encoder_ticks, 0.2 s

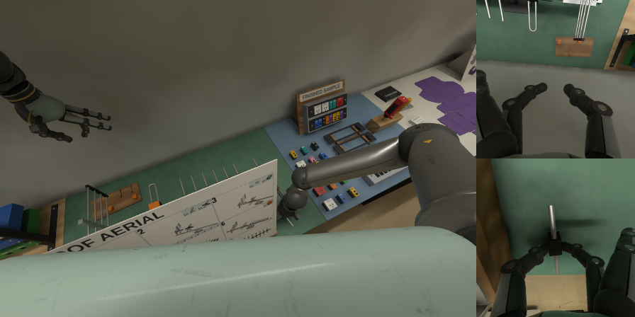R joints 67 40 -126 110 -47 -36 -146, 314 -224 38, 3 -6 -100, 49 -87 7, 15, tips 0 -18 144, 23 99 132, 0 15 146, -23 101 131. L joints 128 64 -130 92 -84 15 44, 505 480 412, 0 0 -100, -35 94 0, 26, tips 0 22 145, 23 -102 129, 0 -21 146, -23 -103 129. Torso joints 936. Base. Camera 123 -3 848, 52 -4 -85, -7 -100 0
2807,2501,611,3294,1512,1644,390,15,0,-18,144,23,99,132,0,15,146,-23,101,131,3499,2777,573,3098,1094,2220,2553,26,0,22,145,23,-102,129,0,-21,146,-23,-103,129,936,0,0,2048

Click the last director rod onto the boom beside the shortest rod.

2825,2511,617,3322,1488,1644,409,0,0,15,124,23,92,138,0,-32,110,-23,94,136,3499,2777,573,3099,1094,2220,2553,27,0,22,145,23,-102,129,0,-21,146,-23,-102,130,936,0,0,2048
